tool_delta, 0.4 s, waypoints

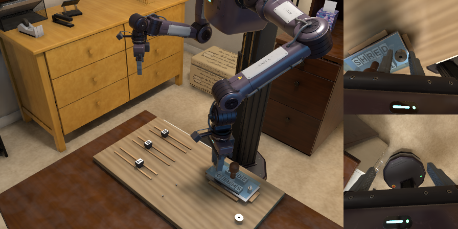R -140 764 1404, 0 100 0, -1 0 100, 110. L 161 822 826, 0 100 1, -25 -1 97, 33. Base. Camera 1656, 0 60 80, 100 -1 0

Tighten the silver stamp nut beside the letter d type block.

R500500500500500498500 L500500500500500398500 B500501500
